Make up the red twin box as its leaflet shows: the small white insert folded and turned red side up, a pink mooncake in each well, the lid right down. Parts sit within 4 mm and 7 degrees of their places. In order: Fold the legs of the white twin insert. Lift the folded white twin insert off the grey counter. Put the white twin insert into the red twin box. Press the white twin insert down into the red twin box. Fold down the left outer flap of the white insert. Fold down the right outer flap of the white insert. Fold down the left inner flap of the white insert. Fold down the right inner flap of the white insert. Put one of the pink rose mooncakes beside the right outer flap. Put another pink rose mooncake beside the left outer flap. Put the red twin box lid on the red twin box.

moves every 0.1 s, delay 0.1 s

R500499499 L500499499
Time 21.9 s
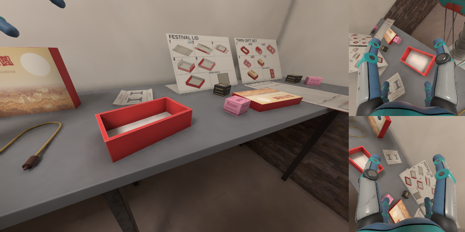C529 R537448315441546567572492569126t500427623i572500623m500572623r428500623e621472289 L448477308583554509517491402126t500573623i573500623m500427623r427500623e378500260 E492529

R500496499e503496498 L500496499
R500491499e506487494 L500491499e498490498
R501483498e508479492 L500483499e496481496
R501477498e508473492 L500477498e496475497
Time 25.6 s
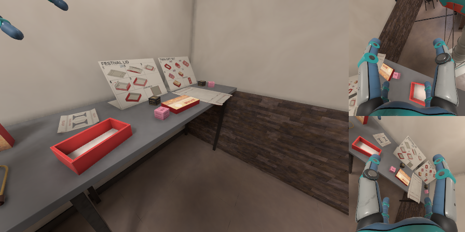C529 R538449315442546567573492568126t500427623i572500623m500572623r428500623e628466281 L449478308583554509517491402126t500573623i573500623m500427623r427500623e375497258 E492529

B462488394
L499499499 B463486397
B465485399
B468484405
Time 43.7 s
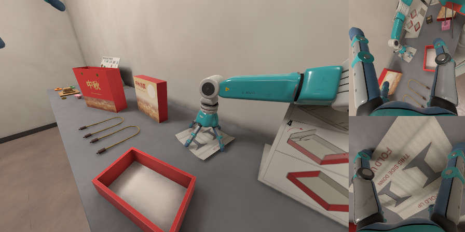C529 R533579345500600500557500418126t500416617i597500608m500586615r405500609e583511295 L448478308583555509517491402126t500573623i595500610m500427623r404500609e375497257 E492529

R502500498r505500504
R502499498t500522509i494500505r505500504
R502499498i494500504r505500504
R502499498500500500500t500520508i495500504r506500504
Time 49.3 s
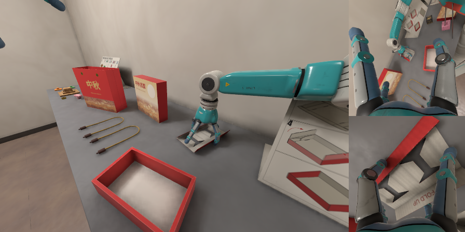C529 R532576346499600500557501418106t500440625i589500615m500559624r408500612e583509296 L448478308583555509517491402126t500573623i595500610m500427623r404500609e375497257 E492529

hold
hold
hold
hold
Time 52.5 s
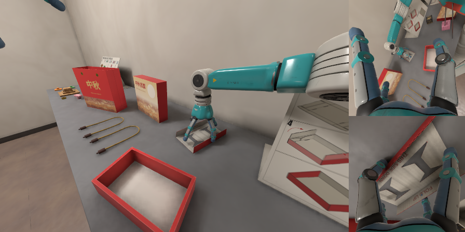C529 R531575348507599490556488418103t500441625i588500616m500558627r413500616e572506299 L448478308583555509517491402126t500573623i595500610m500427623r404500609e374497257 E492529

Rt500511499i494500503m500489499r506500503
Rt500511499i495500503m500488499r506500503
Rt500507499i496500502m500493499r505500503
Rt500503500i496500502m500498499r505500502
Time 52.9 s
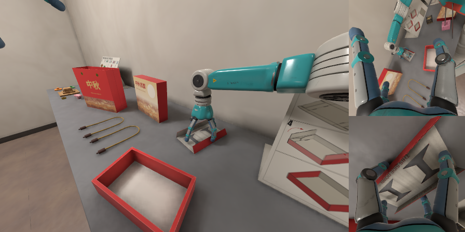C529 R531575348507599490556488418096t500445624i581500619m500555625r419500619e572506299 L448478308583555509517491402126t500573623i595500610m500427623r404500609e374497257 E492529

R501499499500500500500i498500501r501500501
Rt500501500i500500499r499500500
R501500499t500501500i501500499r498500499
R501501499t500499500i502500499m500499501
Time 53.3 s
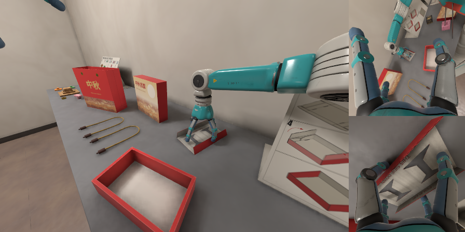C529 R531575348507599490556488418097t500446624i578500620m500556624r421500621e572506299 L448478308583555509517491402126t500573623i595500610m500427623r404500609e374497257 E492529

R501501499502500501500t500498500m500500501
R501501498503500502500t500497500m500502501
R501502498504500503500t500493501i502500499m500504501r497500499
R500502498504500503500t500486500i508500495m500511500r490500494
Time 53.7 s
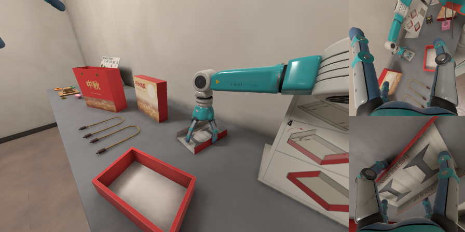C529 R531576348505600493556492418104t500443624i581500619m500560624r421500620e575507298 L448478308583555509517491402126t500573623i595500610m500427623r404500609e374497257 E492529

R501502497504500503500t500484499i511500493m500513499r489500493
R501503498503500503500t500486497i512500492m500510498r490500493
R501501499t500492498i509500493m500503499r491500493
R500499499501500500500t500499500i506500495m500498500r492500494
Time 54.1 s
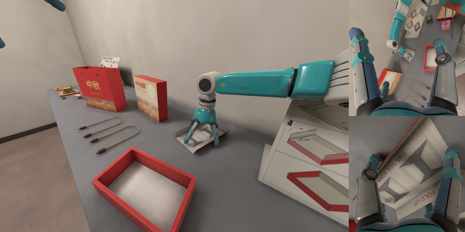C529 R532577347500600499557499418126t500426622i592500612m500573623r410500614e580509297 L448478308583555509517491402126t500573623i595500610m500427623r404500609e374497257 E492529

Rt500508503i502500498m500492503r496500497
Rt500514504i499500501m500484504r503500502
Rt500516504i496500503m500481505r505500504
R499499500t500511503i494500504r505500504
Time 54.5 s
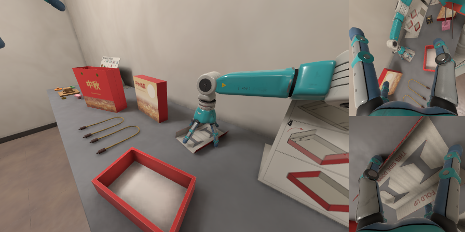C529 R531577347501600500557499418121t500432625i593500612m500567625r407500611e580509297 L448478308583555509517491402126t500573623i595500610m500427623r404500609e374497257 E492529

R498499501t500507501i494500504m500487502r505500504
R498500501i494500504r505500504
R498500501t500504500i494500504r506500504
Rt500505499i494500503m500492500r506500504
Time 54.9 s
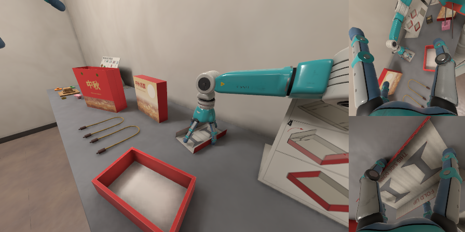C529 R531577348501600499557499418106t500439626i586500616m500559627r412500615e579508297 L448478308583555509517491402126t500573623i595500610m500427623r404500609e374497257 E492529

Ri494500503m500491500r505500503
Rt500506499i495500503m500490499r505500503
Rt500507500i494500503m500489500
Rt500508500m500488500r503500502
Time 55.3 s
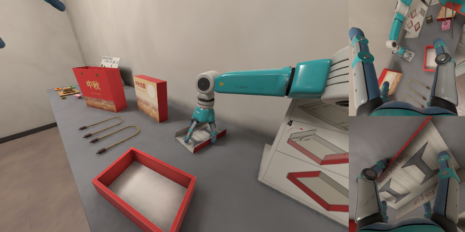C529 R531577348501600499557499418103t500441624i579500620m500557625r418500619e579508297 L448478308583555509517491402126t500573623i595500610m500427623r404500609e374497257 E492529

Rt500506500i497500501m500491500r503500501
Rt500505500m500492500r502500501
Rt500507500m500488500r501500500
R500498499t500508500m500487500r502500501 L500499499499500500500
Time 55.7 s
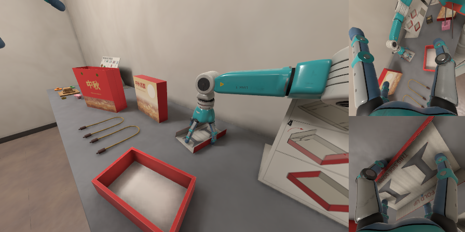C529 R531577348501600499557499418103t500441624i575500622m500558625r421500621e579508297 L448478308583555509517491402126t500573623i595500610m500427623r404500609e374497257 E492529

R500495499 L499501498495499498500
R500489500t500507501m500490501r502500501 L499505496490498496500
R500478500t500506501m500493501e505496502 L497509494483496494500
R500468499t500503500m500496500 L496513494477495492500
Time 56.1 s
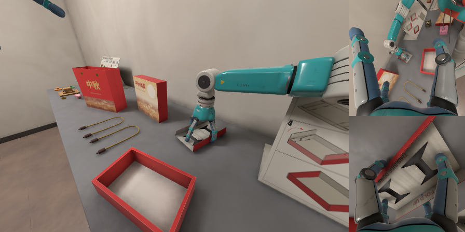C529 R530574348501600499557499418102t500441624i576500622m500557624r423500621e580508297 L447480307585552505519479404126t500573623i595500610m500427623r404500609e374498256 E492529

R500457498t500502500i503500499m500497500r499500499 L496514493474495491500
R497451499498500502500t500503500i504500498m500495500r497500498 L496514492473495490500
R489452500495500506500i504500498m500495500 L496515492473494490500
R479457500492500512500t500502500i503500498m500496500r496500498 L495515492473494490500
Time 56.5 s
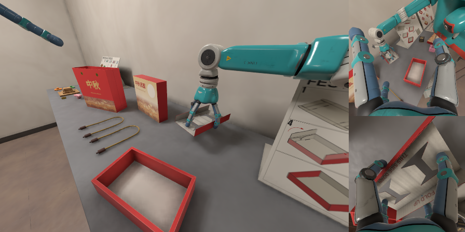C529 R529556348498600498556499417104t500441624i578500621m500558624r422500621e583502300 L445486304592539494520441421126t500573623i595500610m500427623r404500609e374504252 E492529

R468463501489500518500i504500498m500498500r496500498 L495515492473495490500
R461467501486501522500t500501500i505500498m500500501r495500498 L496515493473495490500
R457469501484501523500t500500501i506500497r495500497 L496515493473494491500
R457470500484501524500i505500497r495500497 L496515492473494491500
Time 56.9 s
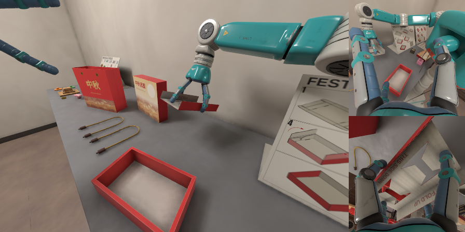C529 R514540349471594481556500417106t500440623i584500618m500559624r416500618e577496302 L444493301597522490515413453126t500573623i595500610m500427623r404500609e373511245 E492529

R459471495485501524500t500503501i504500497m500494501r496500497 L496515491473495490500
R463474487485501524500t500508501i500500499m500488501r500500499 L496515491474495490500
R467476476485501524500t500510500i496500502m500486500r504500502 L497514491473494490500
R470479466485501524500t500507500i494500503m500490501r506500503 L497514491473494490500
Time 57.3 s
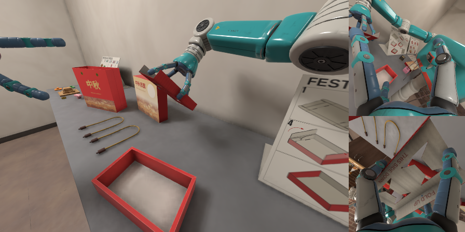C529 R496528345440570462555501416104t500441624i586500616m500558624r414500616e565494303 L442500298600503493503400493126t500573623i595500610m500427623r404500609e373517236 E492529

R472480460484501524500t500504500i495500503m500494500 L496514491473495490500
R473481458484501525500t500502500m500497500r503500502e502544479 L496515492473495490500
R473481458484501525500t500501500i500500501m500499500r500500501e496545475 L496515492473495491500
R473481458484501524500t500501500i503500498m500499500r497500499e491543472 L496515491473495491500
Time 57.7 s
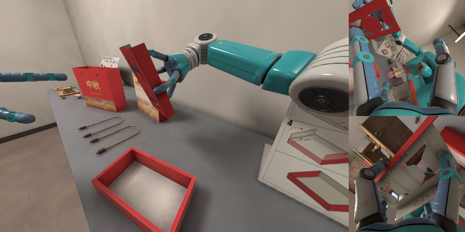C529 R483520328420534451553501415104t500441624i581500619m500558624r419500619e566509297 L440507295599487503487407534126t500573623i595500610m500427623r404500609e372523225 E492529

R473481458484500524500t500501500i505500497m500501500r495500497 L496514491473494490500
R473481458485500523500t500501500i506500496r494500496 L496514491473494490500
R471482461487501520500t500501500i507500496r494500496 L496514491474495490500
R471485466490501516500m500497500r495500496 L497514491474495490500
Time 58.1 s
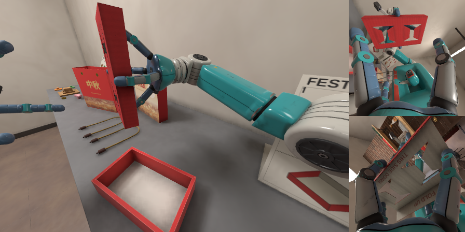C529 R470511311414494449551500414106t500440623i586500616m500560624r414500616e561526284 L438513292596478519471431566126t500573623i595500610m500427623r404500609e372525213 E492529

R473488474494500509500t500502500i502500499r498500498 L497514491473494491500
R478492482498500504500i502500499m500498500 L496514492473494491500
R486495489i502500498r499500500 L496514492473495490500
R493498495r499500499 L499513493474495490500
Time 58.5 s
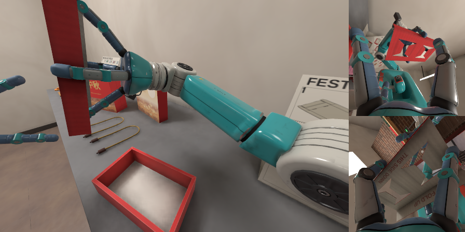C529 R460506301416479450551500414106t500440623i591500613m500559623r411500614e553532276 L436520289590475537457467584126t500573623i595500610m500427623r404500609e371524201 E492529

R498499498t500501500i503500497m500499500r498500499 L504510497478495492500
Rr498500498 L510505501483497494500
Ri505500496r496500497 L515499506490498497500
R500499500m500499500 L517496509496499499500
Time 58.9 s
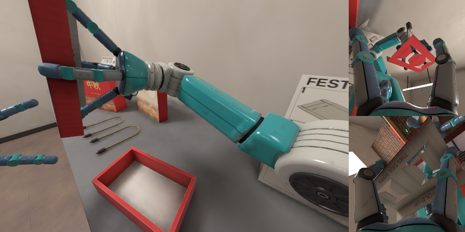C529 R458506300416479450551500414106t500440623i589500614m500560623r410500614e551532275 L438524289585478548450496587126t500573623i595500610m500427623r404500609e370522196 E492529

L513496507
L507497503
Rr498500498 L503498501
Ri501500499
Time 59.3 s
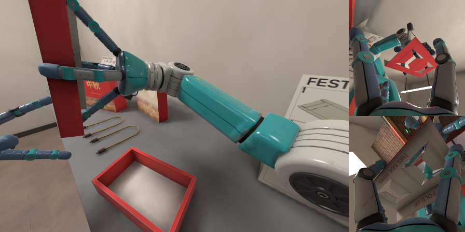C529 R458506300416479450551500414106t500440623i594500611m500560623r407500611e551532275 L443523292584479550449500586126t500573623i595500610m500427623r404500609e371524199 E492529

hold
hold
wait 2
L500498498
hold
